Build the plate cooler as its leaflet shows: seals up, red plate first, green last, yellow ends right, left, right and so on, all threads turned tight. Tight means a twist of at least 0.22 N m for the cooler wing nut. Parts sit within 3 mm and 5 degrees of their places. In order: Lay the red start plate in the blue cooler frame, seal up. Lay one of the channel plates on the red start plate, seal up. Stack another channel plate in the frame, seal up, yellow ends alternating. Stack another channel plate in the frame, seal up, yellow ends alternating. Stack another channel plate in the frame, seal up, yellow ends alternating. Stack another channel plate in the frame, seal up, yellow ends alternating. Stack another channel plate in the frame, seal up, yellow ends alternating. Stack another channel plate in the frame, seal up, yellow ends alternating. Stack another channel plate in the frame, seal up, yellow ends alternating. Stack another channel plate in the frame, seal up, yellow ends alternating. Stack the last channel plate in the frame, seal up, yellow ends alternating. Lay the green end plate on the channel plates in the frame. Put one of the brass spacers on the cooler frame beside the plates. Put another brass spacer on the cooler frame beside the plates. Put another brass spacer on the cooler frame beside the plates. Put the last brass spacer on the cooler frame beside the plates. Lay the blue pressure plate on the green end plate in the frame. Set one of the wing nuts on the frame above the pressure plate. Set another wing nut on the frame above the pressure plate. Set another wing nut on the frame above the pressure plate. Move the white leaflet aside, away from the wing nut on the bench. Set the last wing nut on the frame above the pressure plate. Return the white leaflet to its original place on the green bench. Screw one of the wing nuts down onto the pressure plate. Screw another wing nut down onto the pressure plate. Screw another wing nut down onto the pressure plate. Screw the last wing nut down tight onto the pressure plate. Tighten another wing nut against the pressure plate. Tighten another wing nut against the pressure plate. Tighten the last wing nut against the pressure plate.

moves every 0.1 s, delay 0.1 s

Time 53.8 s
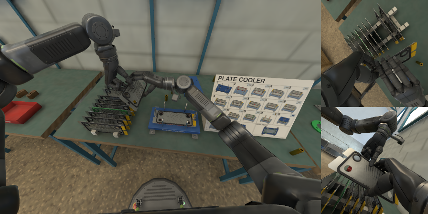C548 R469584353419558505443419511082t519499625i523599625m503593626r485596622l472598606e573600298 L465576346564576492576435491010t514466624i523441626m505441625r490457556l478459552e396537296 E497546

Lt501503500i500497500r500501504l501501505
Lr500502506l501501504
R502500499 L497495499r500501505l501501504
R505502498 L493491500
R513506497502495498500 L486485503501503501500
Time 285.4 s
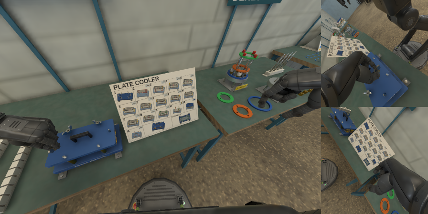C548 R577557298500600500426500567024t515519624i515574625m506543574r490540566l478539560e634549232 L405591287500600501400500492005t515466624i515439626m507455563r490457556l478458550e360556216 E497546

hold
hold
hold
hold
hold
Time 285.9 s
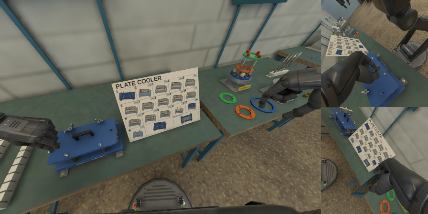C548 R577557297500600500426500567024t515519624i515574625m506543574r490540566l478539560e635549229 L405592285500600500400500492005t515466624i515439626m507455563r490457556l478458550e361556215 E497546

hold
L500500502
hold
hold
L500506501
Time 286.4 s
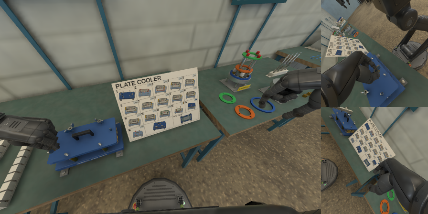C548 R577557297500600500426500567024t515519624i515574625m506543574r490540566l478539560e635549229 L405592285500600500400500492005t515466624i515439626m507455563r490457556l478458550e361556215 E497546

L500513501
L500517502
L500515502
L500509502
hold
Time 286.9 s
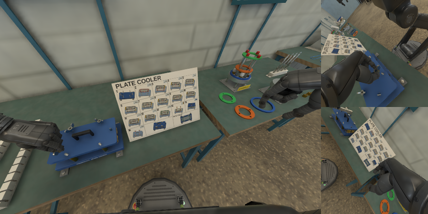C548 R577557297500600500426500567024t515519624i515574625m506543574r490540566l478539560e635549229 L405598286500600500400500492005t515466624i515439626m507455563r490457556l478458550e361556215 E497546

hold
hold
L499503501
L499507501501500499500
L499510501
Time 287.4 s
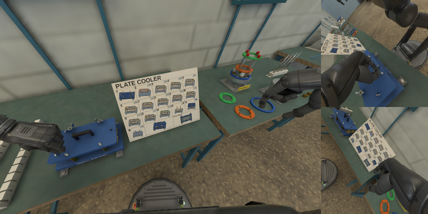C548 R577557297500600500426500567024t515519624i515574625m506543574r490540566l478539560e635549229 L405600286500600500400500492005t515466624i515439626m507455563r490457556l478458550e361556214 E497546

L499512500501500499500
L500511500501500499500
L500508501
L500507501
L500506501
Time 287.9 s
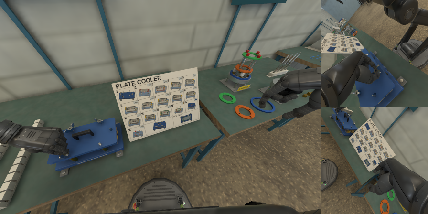C548 R577557297500600500426500567024t515519624i515574625m506543574r490540566l478539560e635549229 L405605286502600502400502492005t515466624i515439626m507455563r490457556l478458550e361556213 E497546

L500504501
L500502501
L500501501
hold
L500500501
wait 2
Rt500497501i501505501m500500505
Rt500487502i502512502m499505523
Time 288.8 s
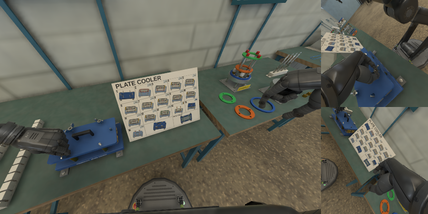C548 R577557297500600500426500567024t515519624i515574625m506543574r490540566l478539560e635549229 L405607286502600502400502492005t515466624i515438626m507455563r490457556l478458550e361556213 E497546

Rt500477501i505523501m498528544
Rt500474498i507525498m499552544
Rt500481497i505518497m500552528
Ri504509497m502538508
Rm502518501
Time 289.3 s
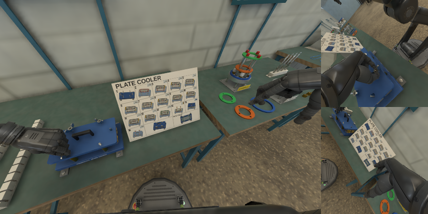C548 R577557297500600500426500567093t515490624i522603625m505594626r490540566l478539560e635549229 L405607286502600502400502493005t515466624i515438626m507455563r490457556l478458550e361556213 E497546

Rm501508499
Ri501503499
R499498502t500502501i501499500m500498500 Lt500491497i501509497
R496491504500501500500t500507501i500494500m500492500 Lt500497499i500503499
R491482508499502499500t500511501i500490500m500488500 Lt500501500i500499500
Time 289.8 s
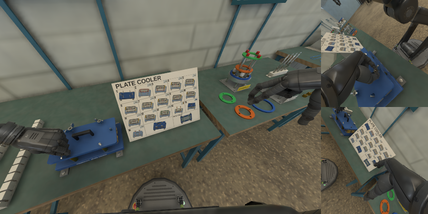C548 R577557297500600500426500567096t515488623i524602626m506606625r490540566l478539560e635549230 L405607286502600502400502493005t515466624i515438626m507455563r490457556l478458550e361556213 E497546

R484469515499503499500t500513501m500488500 L500496501t500501500i500499500
R477459521498504499500i500492499m500488500 L500490502500499500500t500502500i500498500
R469462526497505498500i500490500m500488500e474492592 L501478503500496500500t500502500i500498500e500501498
R462472530497506497500t500503498i500489500m500488500e469479572 L503466503500492500500t500506500i499495500m500500502r500501501l500501501e500504497
R456484535497507497500t500508499i500488500m500488500e468474556 L506455504499485500500t500511500i500491500r500501502l501503503e500503497
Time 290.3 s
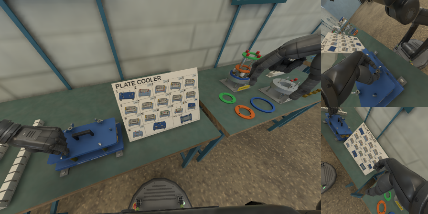C548 R567541305501600497430503571069t515503625i523587625m506587625r490540566l478539560e629550265 L405603286502600502401502490009t515469625i515436626m507455562r490457556l478458550e361556212 E497546

R452494538497508497500t500510500i500491500m500495500e467472545 L509449505499479500500t500511500i500491500m500501507r500502506l500501504e499503499
R451499539497508497500t500511500i500495500m500495500e464475541 L510444507499475500500m499502508r500501504l501502504
R450501541496509497500t500501500m500498500e461476538 L511442507499472501500m499501508r500501506l501501505
R450501542496509498500t500505499i500496499m500494499r500500499l500501499e460475532 L512444509499472501500r500501505l501501504
R450500542497509498500t500502500i500499500m500499500r500499500l501500500e455476530 L511448508499474500500l500500503
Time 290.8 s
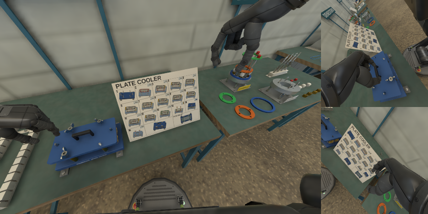C548 R542537324507599489442513580046t515515624i523575626m506576625r490540566l478539560e611535290 L409575289500600501412501453024t515480625i515426626m506457571r490459561l479461556e361557214 E497546

R450500541497509498500t500505500r500499500 L509460506499480499500m500500502r500500502
R450501541497508498500i500499500m500499500r500500501 L506473503499487499500r500500501l500500501
R452503540497508498500t501508499i500496499m500496499r500501498l500501499 L503487502499494500500
R454507538497508498500t500501500i500499500m500499500r500501500l500501500 L501496501500498500500
R461518533498507498500i500502500m500502500 L501499500
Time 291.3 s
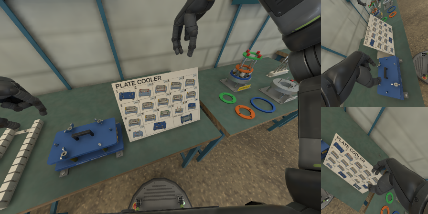C548 R513537348509597480457522588035t515521624i523571625m506572625r490540565l479539559e577524307 L413557291500600500431500428025t515481625i515425626m506457574r490460566l478461559e360553223 E497546

R468531528498506499500r500500501l500500501 L502499499
R475543523499505500500t500499500
R482548518499504500500e486519509
R487541513499503500500
R491526508
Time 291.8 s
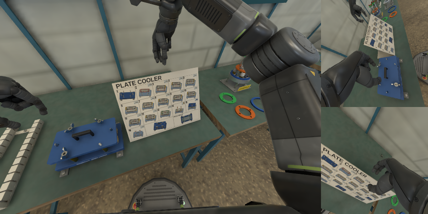C548 R499554360510596475466527590040t515519624i523574625m506574625r490540566l479539560e566530312 L413557291500600500431500428025t515481625i515425626m506457574r490460566l478461559e361553223 E497546

R496512504
hold
R502499499
hold
hold
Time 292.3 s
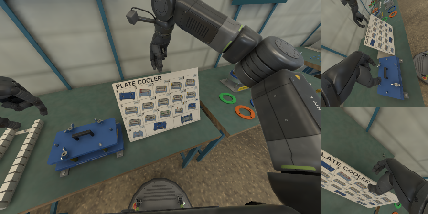C548 R496561362509596475467527591040t515519624i523574625m506574625r490540566l479539560e564533313 L413557291500600500431500428025t515481625i515425626m506457574r490460566l478461559e360553223 E497546

hold
L502499499
R502499499 L502499498
hold
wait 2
R502502499t500503500i500498500m500498500
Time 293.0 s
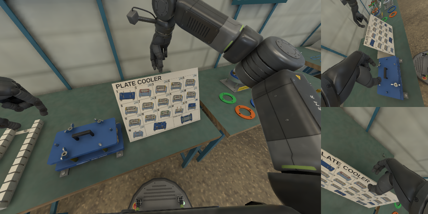C548 R496561362509596475467527591040t515519624i523574625m506574625r490540566l479539560e564533313 L413557291500600500431500428025t515481625i515425626m506457574r490460566l478461559e360553223 E497546

R502505497t500505500i500496500m500496500
R503511496500501500500m500496500
R504517494t500504500i500496500m500496500
R504519494t500503500i500496500m500496500
R503517495t500503500i500496500m500496500
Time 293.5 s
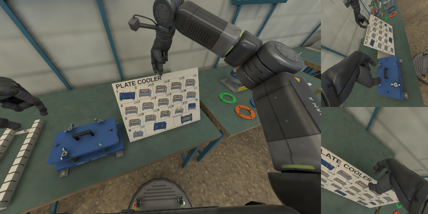C548 R497567360509596475468527591030t515524624i523569625m506570625r490540566l479539560e568538314 L413557291500600500431500428025t515481625i515425626m506457574r490460566l478461559e360553223 E497546

R502512496t500503500i500496500m500496500
R501507497t500504500i500496500m500496500
Ri500496500m500496500
Rt500504500i500496500m500496500
Rt499504500i500496500m500496500
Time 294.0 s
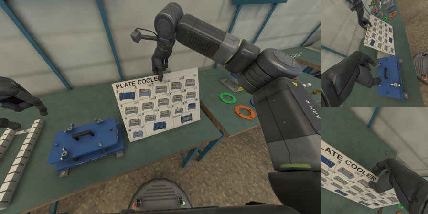C548 R497572359509596475468527591020t516529624i523564625m506564625r490540566l479539560e569540314 L413557291500600500431500428025t515481625i515425626m506457574r490460566l478461559e360553223 E497546

Ri500496500m500496500
Rt500504500i500496500m500496500
Rt500504500i500496500m500496500
Rt500504500i500496500m500496500
Rt500504500i500495500m500496500
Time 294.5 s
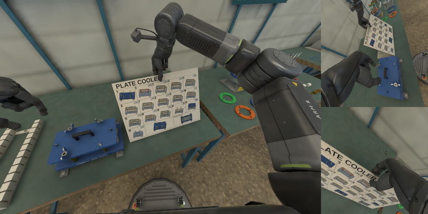C548 R497572359509596475468527591009t515534624i523558625m506558625r490540566l479539560e569540314 L413557291500600500431500428025t515481625i515425626m506457574r490460566l478461559e360553223 E497546

Rt500504500i500495500m500496500
R502499499t500504500i500495500m500495500
R503498495t500503499i500498499m500499499
R504495491501501501500t501511496i498495497m500496497r500500498l500500498
R507492484503501501500t502519492i497491496m499492495r500500497
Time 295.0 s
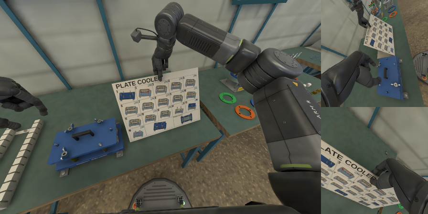C548 R498572358509596475468527591000t515538625i524553626m506553626r490540566l479539560e570540314 L413557291500600500431500428025t515481625i515425626m506457574r490460566l478461559e360553223 E497546

R509488479504500501500t502521491i497490495m499490495l501500497
R510487476504500502500i498489496r500500497
R510487475504500502500i498489495r500500497l501501498e519493493
R509487477503500501500t503519492l501500498e515490493
R508486478502500501500r500500497l500500498
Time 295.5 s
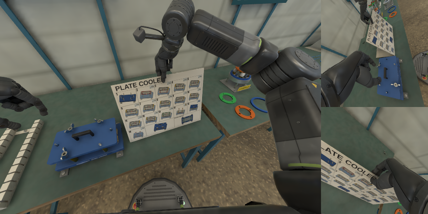C548 R501567348506598481468520593000t515540624i523553625m506553625r490540562l479540556e579538311 L413557291500600500431500428025t515481625i515425626m506457574r490460566l478461559e360553223 E497546

R508487479501500501500
R509489478r500500497l500500498
R510493474
R511496470r500501498l500501498
R512498469500500500500
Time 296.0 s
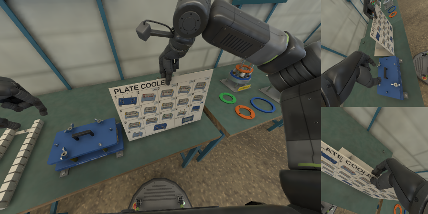C548 R505562336505599484468517593000t515540624i523552625m506553624r490540559l479540553e585535308 L413557291500600500431500428025t515481625i515425626m506457574r490460566l478461559e360553223 E497546

R512499470
R510502477r499501499l500501499
R507504485
R502507496
R499508506498500499500r500501499
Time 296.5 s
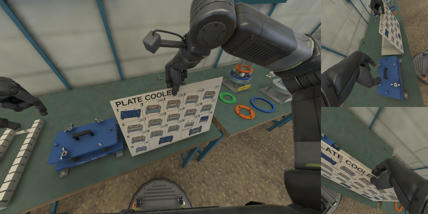C548 R510563322505599484468516593000t515540624i523552625m506553624r490542557l478542551e591536305 L413557291500600500431500428025t515481625i515425626m506457574r490460566l478461559e360553223 E497546

R496508514497500499500
R494507519496500499500
R493509520496500499500
R494510520497500499500
R494510519497499499500
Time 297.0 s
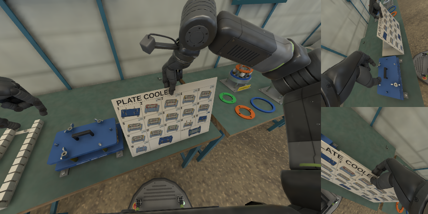C548 R507568331507597479469523592000t515540624i523553625m506553624r490542556l478542551e586538308 L413557291500600500431500428025t515481625i515425626m506457574r490460566l478461559e360553223 E497546

R495511517497499499500e490503505
R496509513498500499500
R498507508498500499500
hold
R501502499500500500500
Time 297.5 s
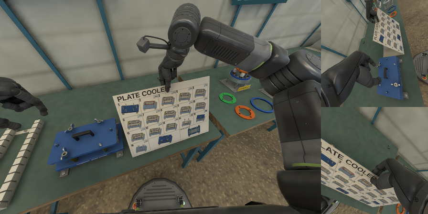C548 R505571338509596474468527591000t515540624i523553625m506553625r490542556l478542551e583539310 L413557291500600500431500428025t515481625i515425626m506457574r490460566l478461559e360553222 E497546

hold
hold
R501498500
hold
hold
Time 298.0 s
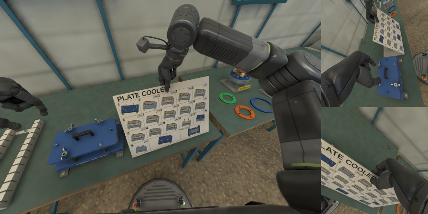C548 R504571338509596474468527591000t515540624i523553625m506553625r490542556l478542551e582540310 L413557291500600500431500428025t515481625i515425626m506457574r490460566l478461559e360553223 E497546

hold
R502500499t501517493i498490496r500501500
Rt501508497i499496498m500496498
Rt500499500i500501500m500501500r500499500
Rt500499500r500499500
Rt500498500i500501500m500501500
Rt500498500i500502500m500502500
Rt500496500i500504500m500504500
Rt500490501i500511500m500511500r500500503l500499501
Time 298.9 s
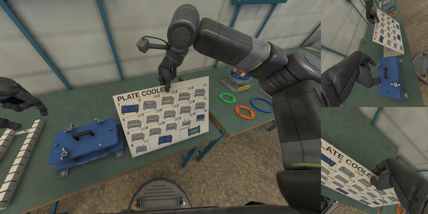C548 R505572338509596474469527591003t515538624i523556625m506556625r490542556l478542551e583540310 L413557291500600500431500428025t515481625i515425626m506457574r490460566l478461559e360553223 E497546

Rt500485500i501518499m500517499r500499504l501498505
Ri500518499m500518499r500499507l500499504
Rt500492500i500509500m500509500l500499503
Ri500500501m500501501r500499504l500500502
Rm500496501r500500502
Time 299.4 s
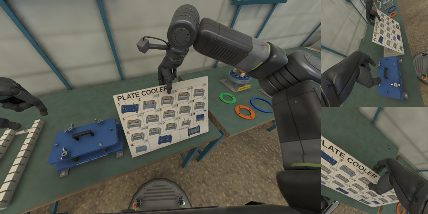C548 R505572338509596474469527591038t515523624i523576625m506576625r490541563l478540556e583540310 L413557291500600500431500428025t515481625i515425626m506457574r490460566l478461559e360553223 E497546

Ri500497500r500500502l501500502
R501499500
R501497500i500499500l500500502
R501495500
R500488502
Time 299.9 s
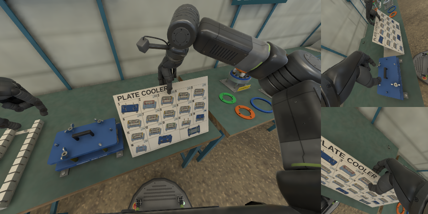C548 R505571338509596474469527591035t514521624i523572625m506572625r490540566l478540558e583539310 L413557291500600500431500428025t515481625i515425626m506457574r490460566l478461559e360553223 E497546

R499479505
R499472506l501499501
R499468505
R500471503
R501477501
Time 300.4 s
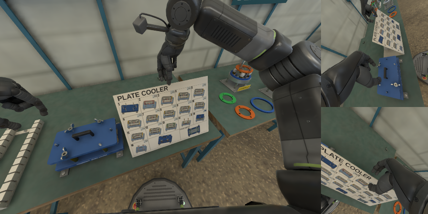C548 R504560340509596474468527591035t514521624i523572626m506572625r490540566l479539560e579534310 L413557291500600500431500428025t515481625i515425626m506457574r490460566l478461559e360553223 E497546

R501487500
hold
hold
hold
hold
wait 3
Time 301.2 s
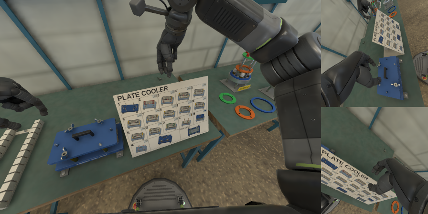C548 R504554341509596474468527591035t514521624i523572626m506572625r490540566l479539560e578531310 L413557291500600500431500428025t515481625i515425626m506457574r490460566l478461559e360553223 E497546

R502499500 L501497500
R502493500e497501502 L501492499e500491497
R501484499e493499503 L502484499e501480494
R500476499501500500500e492493503 L502477499e501470491
R501473499e491489502 L501474499e501467493
R501472500e491487502 L501471500e500469497
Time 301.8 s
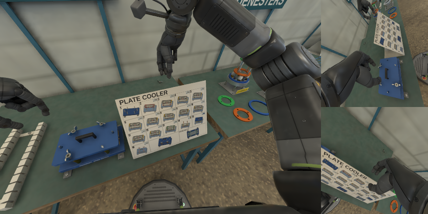C547 R504554343509596475469527591035t514521624i523572626m506572625r490540566l479539560e575536312 L413558292500600500431500428025t515481625i515425626m506457574r490460566l478461559e360552223 E497546

R501472500e490487502 L501470501e500471499
R501475501e490489502 L501473501e500471498
R501481501e493492502 L501480500e501471492
R501488500e494497502 L502488500e502474488
Re495502502 Le502484491
